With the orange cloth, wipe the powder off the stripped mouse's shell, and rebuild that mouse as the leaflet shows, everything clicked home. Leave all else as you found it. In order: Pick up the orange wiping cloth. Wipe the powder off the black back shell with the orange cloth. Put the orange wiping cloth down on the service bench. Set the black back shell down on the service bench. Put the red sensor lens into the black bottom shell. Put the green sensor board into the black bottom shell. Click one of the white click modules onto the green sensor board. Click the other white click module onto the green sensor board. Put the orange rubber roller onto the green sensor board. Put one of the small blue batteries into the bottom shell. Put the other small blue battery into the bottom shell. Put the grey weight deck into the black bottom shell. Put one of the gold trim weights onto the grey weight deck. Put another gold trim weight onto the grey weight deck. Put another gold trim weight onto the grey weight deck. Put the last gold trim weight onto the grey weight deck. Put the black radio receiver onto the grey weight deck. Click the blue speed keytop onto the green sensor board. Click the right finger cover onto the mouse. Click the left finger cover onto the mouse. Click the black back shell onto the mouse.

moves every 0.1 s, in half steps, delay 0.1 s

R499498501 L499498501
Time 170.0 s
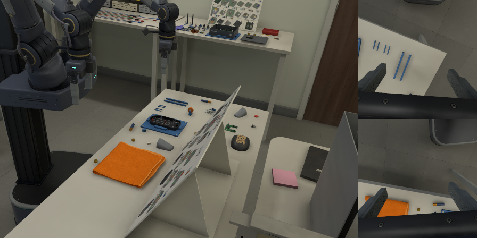C530 R428616482500600500507500600110e367514505 L493620569500600500507500600110e436530612

B503498498
B510493493
B519485486
B528477479
B537469472
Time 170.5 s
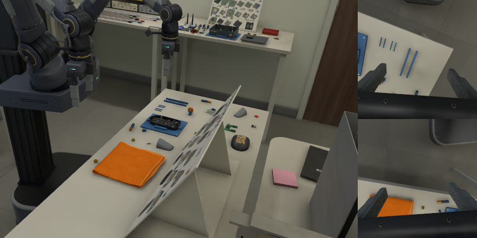C530 R430615476500600500510500600110e370514502 L497620561500600500510500600110e440530608

B543464467
B548460463
B551457461
B552457461
B551458461
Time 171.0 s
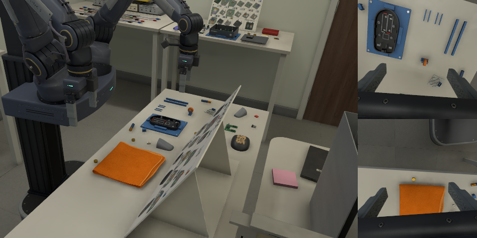C530 R439616443500600500524500597110e383514476 L517620517500600500524500597110e468530570

B548460463
B543463467
B537469472
B530476477
B521484484
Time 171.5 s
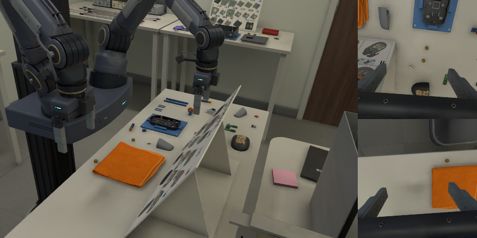C530 R442616415500600500535500594110e390514455 L528620481500600500535500594110e485530539

B511491492
hold
hold
hold
hold
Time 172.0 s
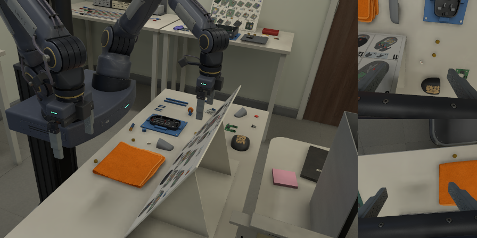C530 R442615413500600500536500593110e390514453 L529620477500600500536500593110e487530535

hold
hold
hold
E510501
E535504
E569507
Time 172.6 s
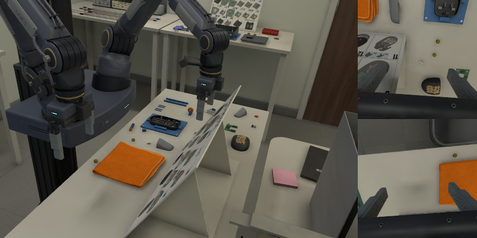C530 R442616412500600500536500593110e391514452 L529620476500600500536500593110e487530535

E600511
E619513
E621513
E601511
E568507
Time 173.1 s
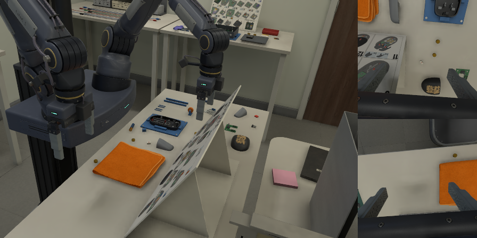C530 R442616412500600500536500593110e391514452 L529620476500600500536500593110e487530535

hold
hold
hold
hold
hold
hold
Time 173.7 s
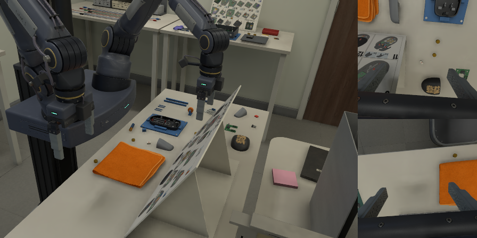C530 R442616412500600500536500593110e391514452 L529620476500600500536500593110e487530535

R512510515500482500462 L506508511500516500470
R526524529500462500500 L515518518500536500500
R540538543500442500500 L525528527500554500500
R549544550500432500500 L530532527500564500500
R554550557499424498500 L535534530500570500500
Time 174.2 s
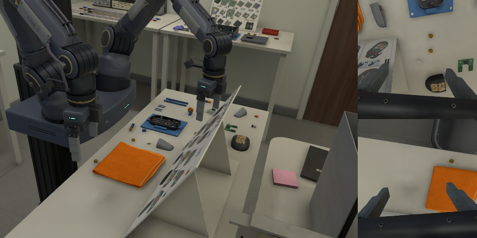C530 R450623420499600500499500600089e397514447 L534625481500600501566500575087e492532538

R556552558499420498500 L540532527497572499500
R556552558499420498500 L546532521484568491500
R556552558500422500500 L552532514471560485500
R556552558500420500500 L559532510458556486500
R555550556502420499500 L563528502451554489500
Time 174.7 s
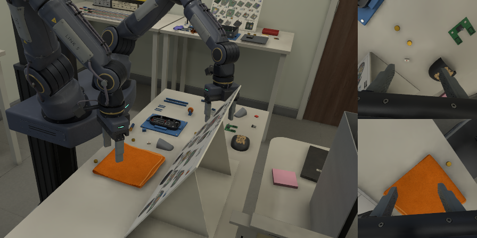C530 R465637434499600500433500574072e416518438 L547634485504598481597501526080e503537550

R549544550501432497500 L564524499448552492500
R540538543499442498500 L565520497447552495500
R527526531499460498500 L561518496449548500500
R515516518500474500500 L552516497453544505500
R505506509 L534516500465532505500
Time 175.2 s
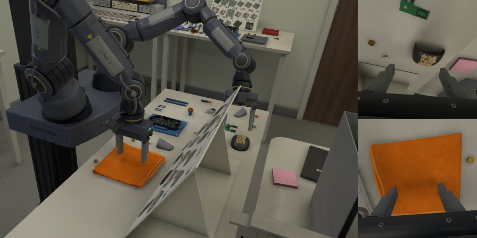C530 R474646444500600500407500536072e430523434 L563640484488581442598501481080e521562572

L520516501478520504500
L506510500490510502500
hold
hold
hold
hold
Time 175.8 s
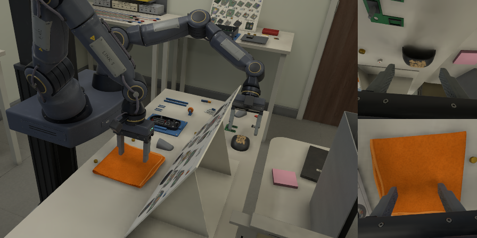C530 R475646444500600500406500535072e431523434 L566643484481574436596500472080e524571574

hold
R497498499
L497496499
hold
R498498501
hold
R498500501
R499510503
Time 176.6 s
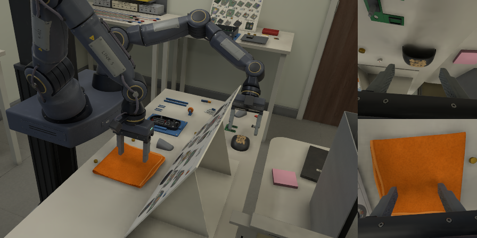C530 R475646444500600500406500535072e431523434 L565642484481574436596500472080e524571573

R499520503
R499522503
R498518501499498498500
R498512501
R498506501500500500485
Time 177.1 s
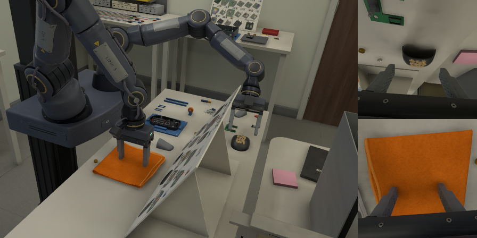C530 R475651444500600500406500535072e435525433 L565642484481574436596500472080e524571573

R498502501
R498502501
R498504501
R498504501
hold
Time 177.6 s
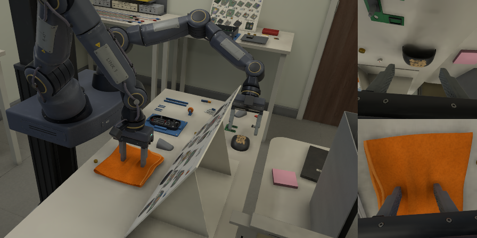C530 R475652444500600500406500535058e436526433 L565642484481574436596500472080e524571573

R498502501500500500490
R498504501500500500490
R498504501500500500494
hold
R498502501500500500490
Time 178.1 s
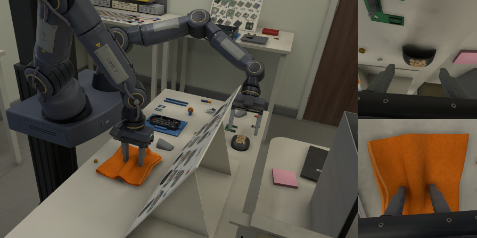C530 R475652444500600500406500535042e436526433 L565642484481574436596500472080e524571573

R498504501500500500490
R496504501500500500495
hold
R496504500500500500490
R497504499500500500490
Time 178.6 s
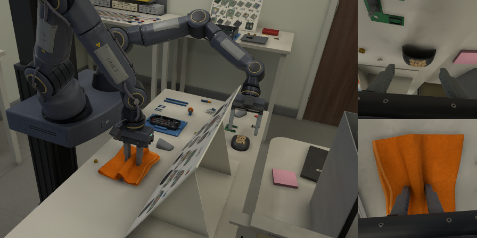C530 R475652444501600500406501535019e436526433 L565642484481574436596500472080e524571573

R497504499500500500493
hold
R496504501501500502493
R496504501501500502493
R496504501500500500495
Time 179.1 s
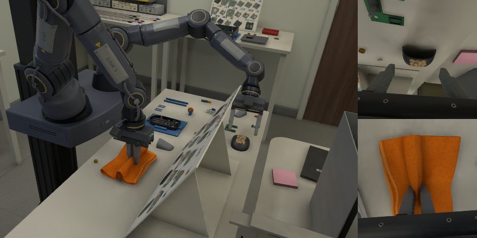C530 R475652444500600500406500535010e436526433 L565642484481574436596500472080e524571573

R496504501500500500495
R496504501500500500495
hold
hold
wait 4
R494474502
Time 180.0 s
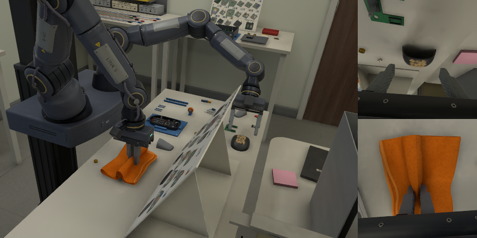C530 R475652444501600500406501535009e436526433 L565642484481574436596500472080e524571573

R494440500
R496406495 L496498501
R492390484501502502500
R475410450501508502500
R456446412501516502500
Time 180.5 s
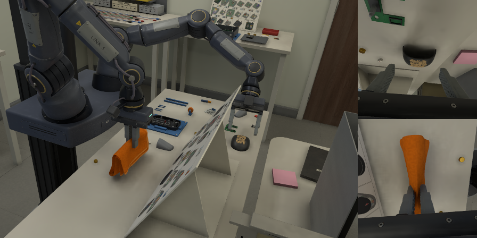C530 R472630439500600500407500537009e415518438 L565642484481574436596500472080e524571573

R445474390502520499500
R443482383500520500500
R441486383498520501500
R440486382499520503500
R441486383500520500500
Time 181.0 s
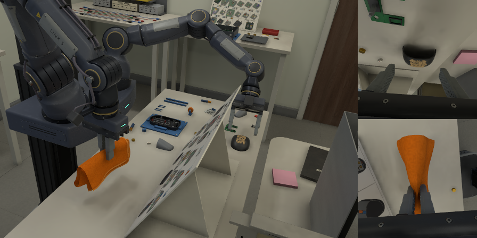C530 R458625409500600501415500553009e405517439 L565642484481574436596500472080e524571573

R445488388500520500500
R449490400498518501500
R457490414499516503500
R470492443498510501500
R480494465498508501500
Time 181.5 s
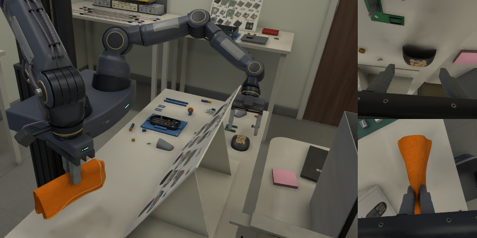C530 R446623385500600501423499564009e406519435 L565643484481574436596500472080e524571573

R491496486 L499498503
R496498495
hold
hold
hold
hold
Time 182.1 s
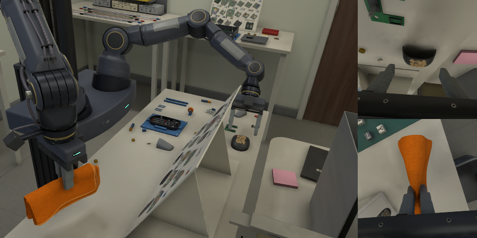C530 R445623383499600500424499565009e406519434 L565642484481574436596500472080e524571573

R500498504
hold
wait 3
L498502501
L498518501
L498534501
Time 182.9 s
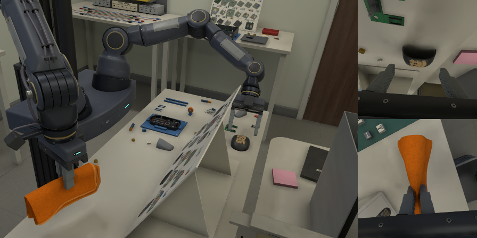C530 R445623383499600501424499565009e406519434 L565644484481574436596500472080e524572573

L499540503
L501534502
L499520503
hold
hold
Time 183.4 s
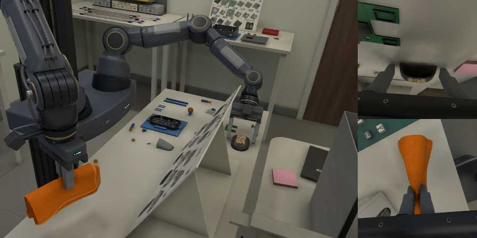C530 R445623383499600501424499565009e406519434 L565651484481574436596500472080e526576573

hold
L498498501500502500476
hold
hold
hold
hold
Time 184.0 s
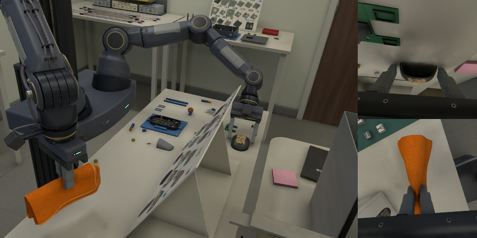C530 R445623383499600501424499565009e406519434 L565651484481574436596500471064e526576573

hold
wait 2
L498498501500500500494
L498494501
L496468501
L488444507
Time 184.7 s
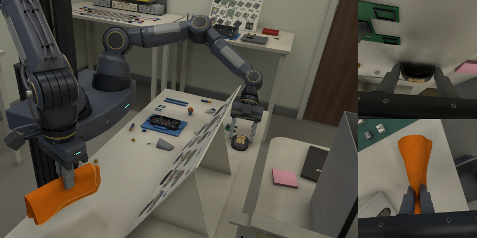C530 R445623383499600501424499565009e406519434 L565649484480574436596500471060e525575573

L452442520
L415460535
L390478542
L382490545
L379498542
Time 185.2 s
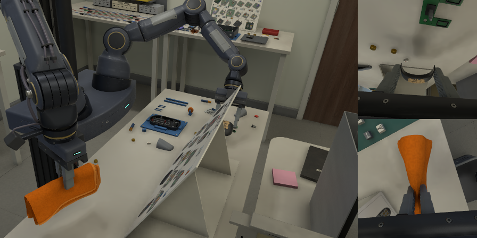C530 R445623383499600501424499565009e406519434 L544640492481574436596500472060e518558587

L374498535
L378500506500504500500
L382498472500508500500
L398498434500514500500
L413500411500516500500
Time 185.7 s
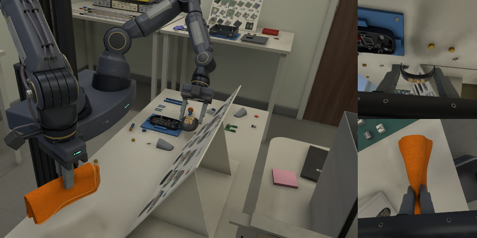C530 R445623383499600500424499565009e407519434 L514640489478574437594500467060e512549587

L422500397498516501500
L429498397498514501500
L426498395500516500500
L428498395500516500500
L429496397500514500500
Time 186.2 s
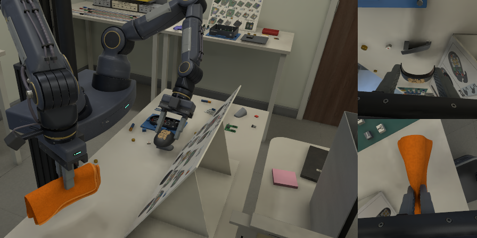C530 R445623383499600500424499565009e406519434 L495640462469574441588500453060e515550560

L429498397500514500500
L429498397498514501500
L428498395498516501500
L429496398497514499500
L429498398499514498500
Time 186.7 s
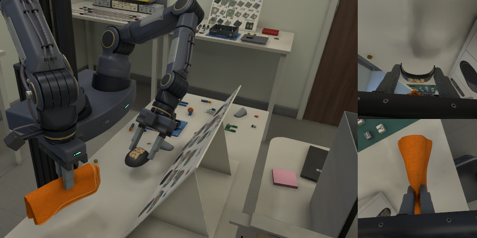C530 R445623383499600500424499565009e406519434 L476640434461574445581500442060e509555532

L435500407500514500500
L443504417498512501500
L462512444498508501500
L475522467
L488530485498502501500
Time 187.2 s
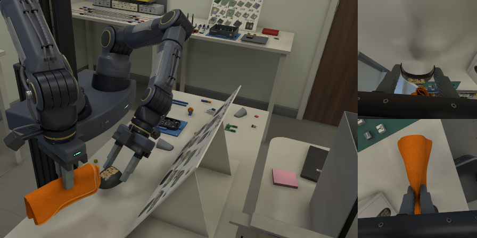C530 R445623383499600501424499565009e406519435 L464643415456574450576501435060e500564514

L495532493
L497532499
R499498503 L498528501
L499518503499500498500
hold
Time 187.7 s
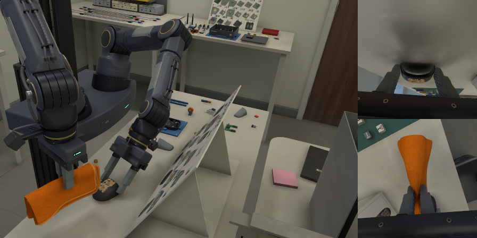C530 R445623383499600501424499565009e406519435 L463651414455574449575500434060e500570512

hold
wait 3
L501498504
hold
hold
hold
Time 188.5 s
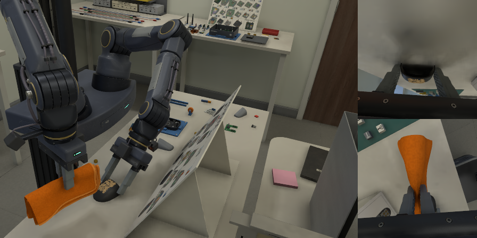C530 R445623383499600501424499565009e406519435 L463651414456574449575500434060e501569512

R511514528511502489500 L499498503
R524530557524502478500
R534544579535502469500
R537548586538500464500
R532550573533502468500 L499498503
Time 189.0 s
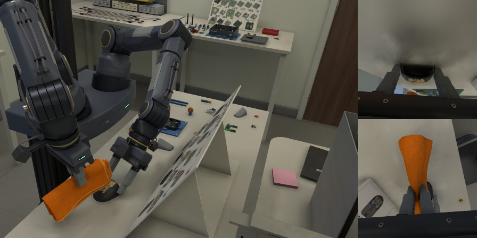C530 R452631397518596522424499565009e407521431 L463651414456574449575500434060e501569512

R522548554524502478500
R515546533513500489500
R510548522
R505546513
R504538509
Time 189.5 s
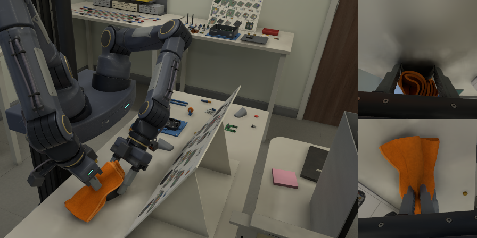C530 R456644406528590533424500565009e409528422 L463651414456574449575500434060e501569512

R500522506
hold
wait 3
R498506507
R502500512
R513492523
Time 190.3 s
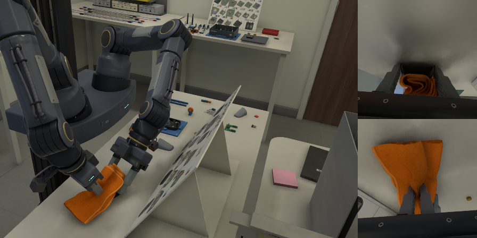C530 R456646405528590532424501565009e410529421 L463651415456574450575500434060e501569512

R522486535
R528486539
R528490539
R525496538
R524496536
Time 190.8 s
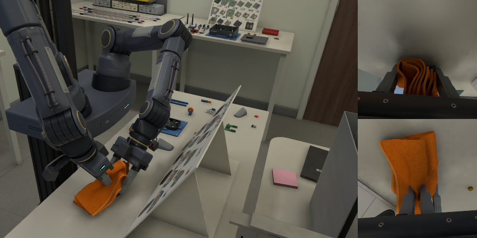C530 R461643412527591532424500565009e411526424 L463651415456574450575500434060e501569512

R524496534
R516494530
R498494524
R485496510
R477500491
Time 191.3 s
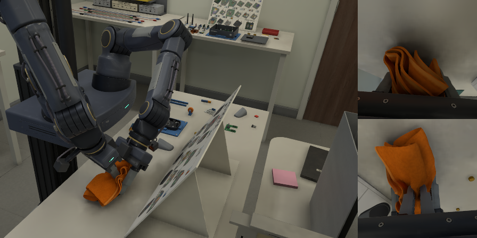C530 R464642418528591532424500565009e411525426 L463651414456574449575500434060e500569512

R478504481
R476506477
R476510477
R474516476
R473520474
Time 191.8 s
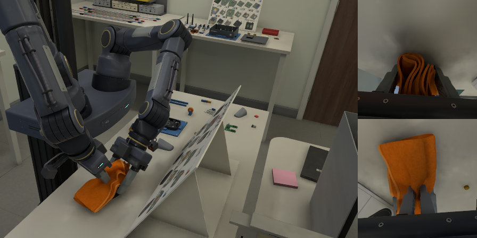C530 R458644412528590533424500565009e409526424 L463651414455574449575500434060e500569512

R472524472
R489518476
R521502488
R542492503
R542490520 L499498503500500500500
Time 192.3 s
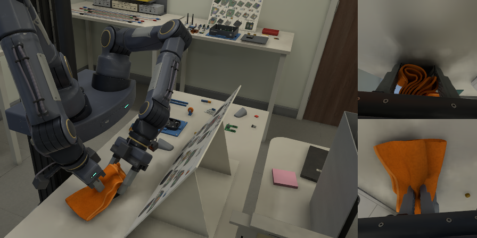C530 R459645408527590533424499565009e411528421 L463651414456574449575500434060e501569512

R531490531
R525492533
R527494532
R526496535
R518494532
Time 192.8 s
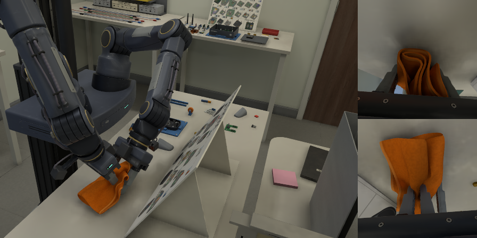C530 R466643414527591532424500565009e413526424 L464651415456574449575500434060e501569512

R501494525
R487494511
R480498493
R478504481
R476508477
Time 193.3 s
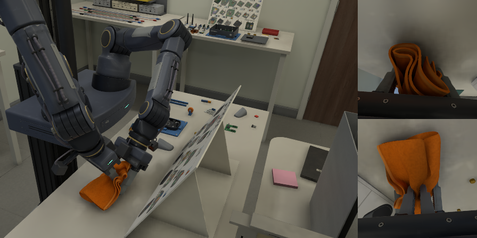C530 R463643415528590533424500565009e411526424 L463651414456574449575500434060e500569512

R476510475
R477514474
R481514479
hold
R495504498
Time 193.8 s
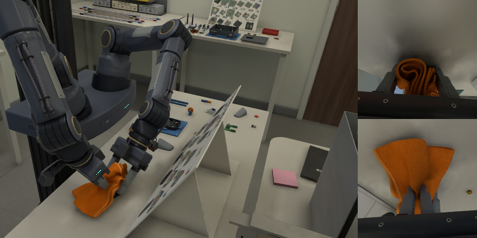C530 R459645409528590533424500565009e410528422 L463651414456574449575500434060e500569512

hold
hold
hold
R499476503
R500446500
R502418489495500504500
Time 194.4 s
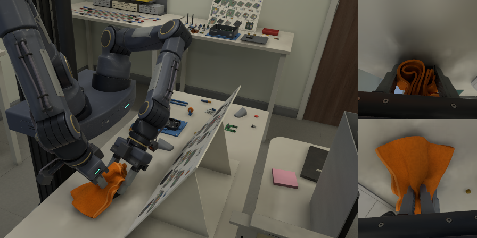C530 R458642409528590533424500565009e410527423 L463651414456574449575500434060e500569512

R504410471488498509500
R509430434477494517500
R517458404466490528500
R520476394462488529500
R516480406465490526500
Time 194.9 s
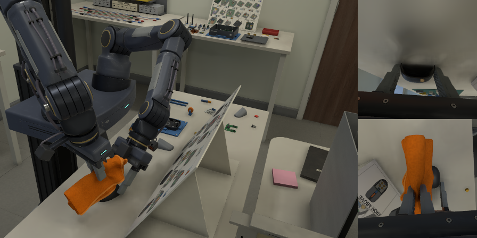C530 R462625391510599513420500560009e411522430 L463651414456574449575500434060e500569512

R510484430473492519500
R508488454481496512500
R502494478
R500498496496498501500
R498498501
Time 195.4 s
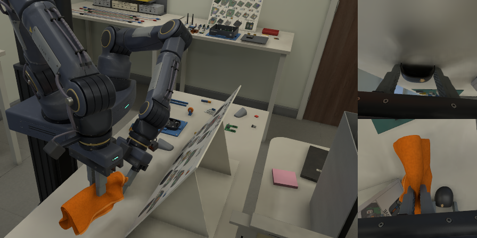C530 R463623379500600499418500557009e416524428 L463651414456574449575500434060e500569512

hold
hold
hold
hold
hold
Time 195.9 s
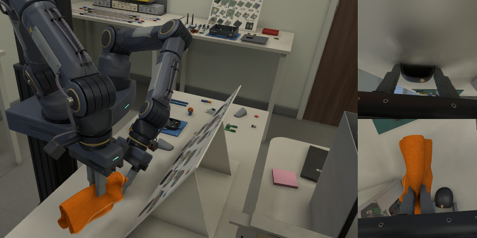C530 R463623379500600499418500557009e416524428 L463651414456574449575500434060e500569512

hold
R496502534510502492500
R489504566521506483500
R483506596531508475500
R484510609537510473500
